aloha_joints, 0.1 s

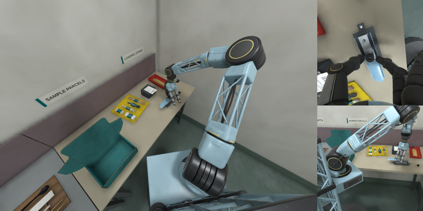R joints 40 51 54 103 -51 54 -165, 723 -23 82, 0 0 -100, -92 -38 0, 32, tips 0 -29 176, 30 124 157, 0 27 178, -30 124 158. Torso joints 472. Camera 16 192 819, 63 -10 -77, -15 -99 0
[0.695, 0.889, 0.946, 1.800, -0.889, 0.945, -2.887, 0.21, 0.000, -0.029, 0.176, 0.030, 0.124, 0.157, 0.000, 0.027, 0.178, -0.030, 0.124, 0.158, 0.472]

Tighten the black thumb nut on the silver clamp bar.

[0.694, 0.889, 0.945, 1.799, -0.888, 0.944, -2.881, 0.20, 0.000, -0.027, 0.176, 0.030, 0.124, 0.158, 0.000, 0.026, 0.178, -0.030, 0.126, 0.157, 0.472]
